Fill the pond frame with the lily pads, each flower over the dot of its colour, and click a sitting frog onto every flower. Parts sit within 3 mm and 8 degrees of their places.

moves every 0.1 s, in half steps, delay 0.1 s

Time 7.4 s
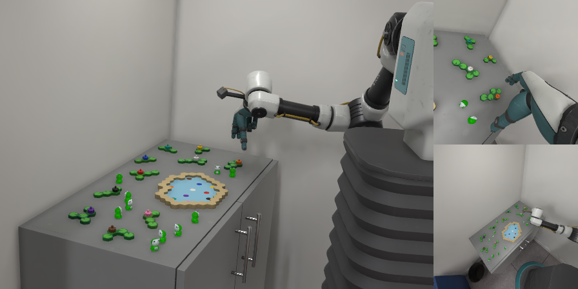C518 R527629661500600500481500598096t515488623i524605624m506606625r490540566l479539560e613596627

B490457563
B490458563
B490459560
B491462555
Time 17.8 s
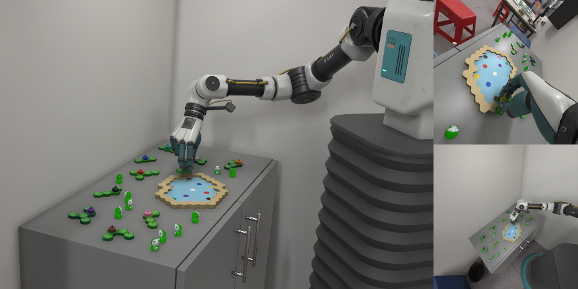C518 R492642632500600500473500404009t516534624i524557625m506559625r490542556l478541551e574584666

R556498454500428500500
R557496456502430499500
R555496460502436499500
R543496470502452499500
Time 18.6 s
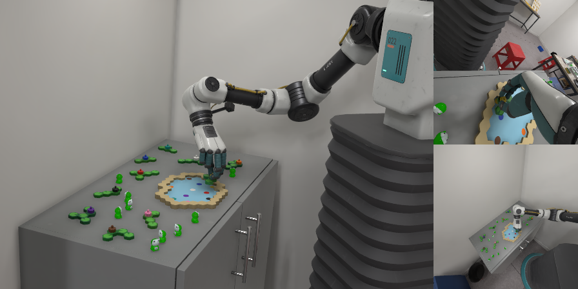C518 R509642618500600500546500411009t516534624i524557625m506559625r490542556l478541551e572593654

hold
hold
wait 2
R502498499504500502500
R503502497507498505500
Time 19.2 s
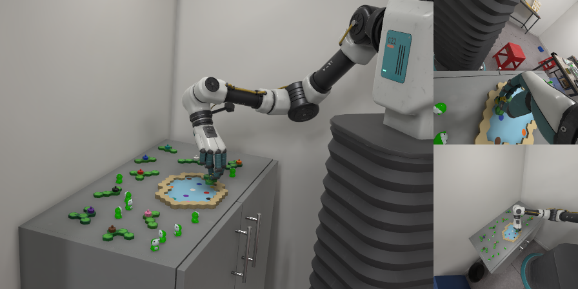C518 R509642618500600500546500411009t516534624i524557625m506559625r490542556l478541551e572593654

R503506495507498505500
R502508496
R502510499
R500510500
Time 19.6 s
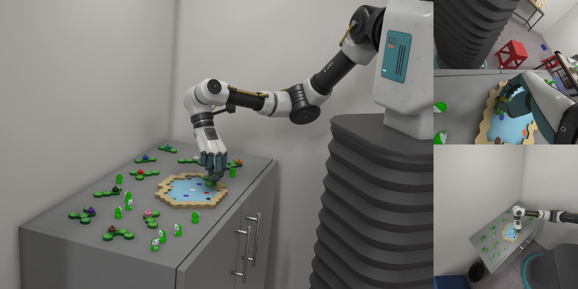C518 R509644618498600504547504412009t516534624i524557625m506559625r490542556l478541551e573595652

R502510499
R504506499500502500500
R504504499
R504502499501502502500
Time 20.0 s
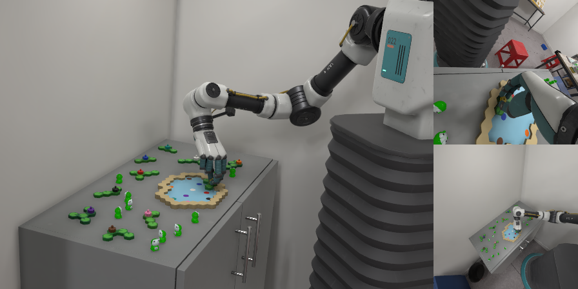C518 R510646618498600504546504412009t516534624i524557625m506559625r490542556l478541551e573596651

R502502499
hold
hold
hold
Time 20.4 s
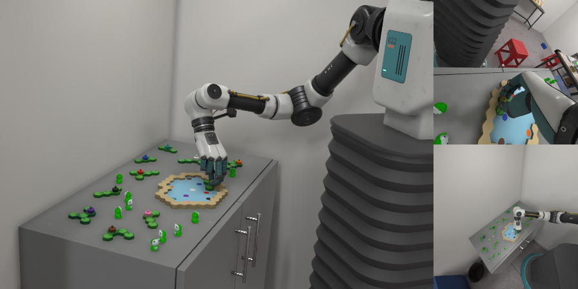C518 R510647618498600504546505411009t516534624i524557625m506559625r490542556l478541551e574596652

R502498499
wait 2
R502494499t500507498i499496499m500497499r500501500
R502492499t500502500i500499500m500499500
R502490499t500499500i500501500m500501500r500499500
R502488499t500497500i500504500m500503500r500499500
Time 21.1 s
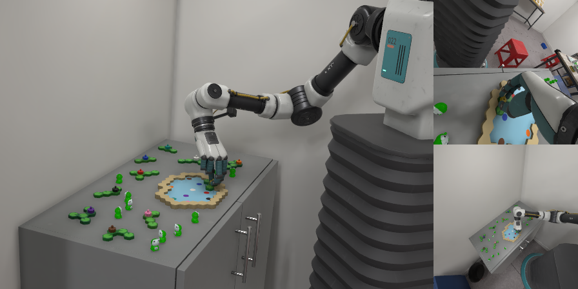C518 R510646618498600504546505411010t515534624i524557625m506560625r490543556l478541551e574596652

R502480499t500495500i500507500m500505500l500500501
R500474503t500487500i501516500m500513500r500499502l500499503
R496474517499504498500t500491500i500512500m500510500r500499506l501497504
R490478538499512498500m500506500r500499505l501499505
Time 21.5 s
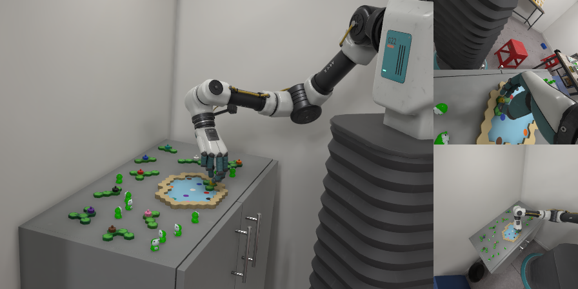C518 R510643618498600504546505411023t515528624i524564625m506566625r490541556l478541552e574594654

R481486570499520498500i499501500
R475492596497524500500r500500505l501500502
R472496614497528500500l500500502
R471496619497530500500
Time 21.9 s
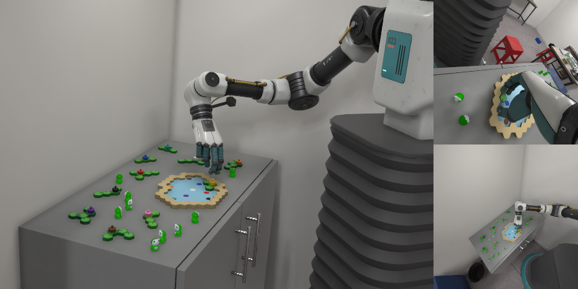C518 R506640631499600503535503406035t515522624i524572625m506572625r490540562l478539556e573585664

R471496619497532500500l500500502
R471496616497532500500r500500501
R471496610498530501500
R475498602498526501500l501500501
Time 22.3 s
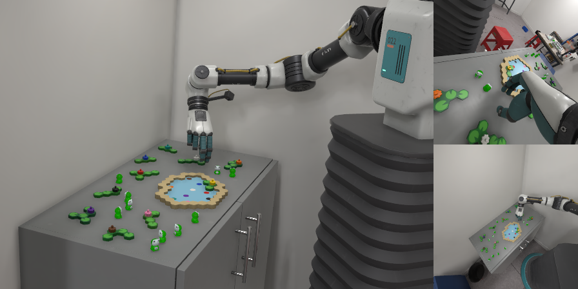C518 R500640655500600501514501401035t515522624i524571625m506572625r490540566l478539559e570574672

R482502574500520500500
R490506546502512499500
R497504518503506500500
R501500504
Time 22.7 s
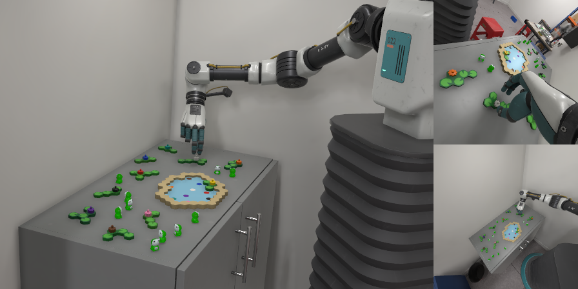C518 R496641672500600499500499400035t515522624i524571625m506572625r490540566l479539559e565572670

hold
hold
hold
hold
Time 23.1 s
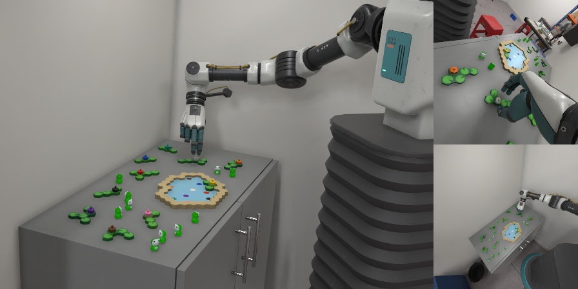C518 R496642672500600500499500400035t515522624i524571625m506572625r490540566l479539560e564573669

hold
R505496496
hold
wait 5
R503504497t500504500i500495500m500496500
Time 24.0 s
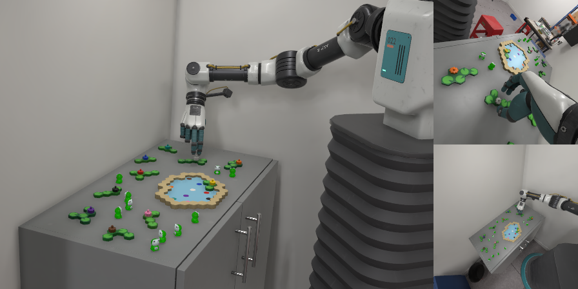C518 R496642672500600500499500400035t515522624i524571625m506572625r490540566l479539560e565573670

R503516497
R502524496i500495500m500495500
R503524497t500503500i500495500m500495500
R503514497500500500500t500503500i500495500
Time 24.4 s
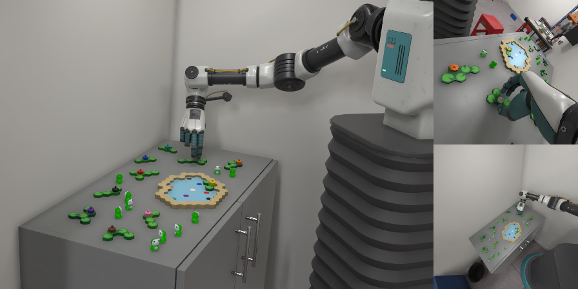C518 R496646672500600500498500400026t515526624i524566625m506567625r490540566l479539560e563574667

R503508497t500503500i500495500m500495500
Rt500503500i500495500m500495500
R503498497t500503500i500495500m500495500
R503498497t499504500i500495500m500495500
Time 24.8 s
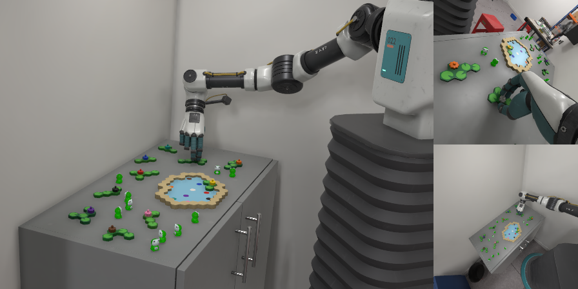C518 R496648672500600500499500400017t516529624i524560626m506561625r490540566l479539560e562576665

R503500497t499504500i500494500m500495500
Rt500499500i500494500m500495500
Rt500499500i500499500m500495500
R504502499m500495500
